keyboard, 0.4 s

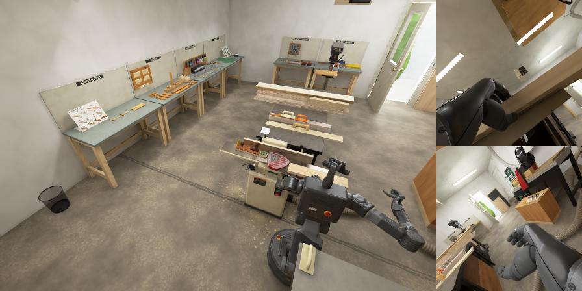R 1375 1266 1075, -10 19 98, 99 -1 10, 57, tips 15 11 125, 21 83 125, 4 83 125, -13 84 122, -27 85 109. L 975 1463 1406, 44 22 87, -11 98 -19, 25, tips 15 -26 124, 21 -66 124, 4 -67 124, -12 -65 120, -27 -67 109. Base. Camera 2289, -1 59 80, 100 1 0

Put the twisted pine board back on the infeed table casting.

R> x1 L> z6 thumb -1 16 2 index 0 -8 1 middle 0 -6 0 ring 0 -5 0 little 0 -3 0
